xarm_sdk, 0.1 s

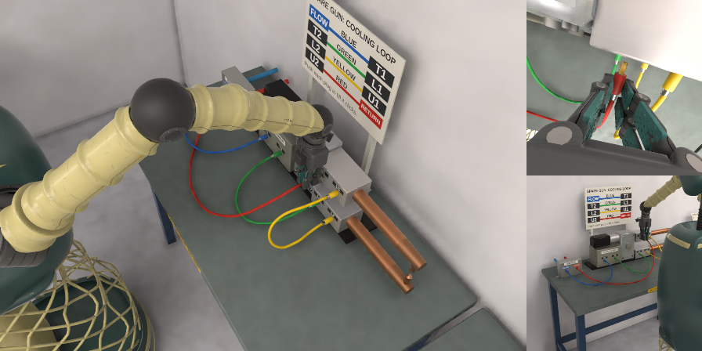R 819 -336 197, -2 0 -100, -2 -100 0, 14. Camera 228 -1034 1321, 34 54 -78, 85 -52 1
arm.set_servo_cartesian([819.5, -336.4, 197.1, 179.9, 1.1, -0.9])
arm.set_gripper_position(109)

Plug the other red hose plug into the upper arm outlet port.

arm.set_servo_cartesian([823.0, -335.2, 195.7, 179.9, 1.2, -0.9])
arm.set_gripper_position(0)
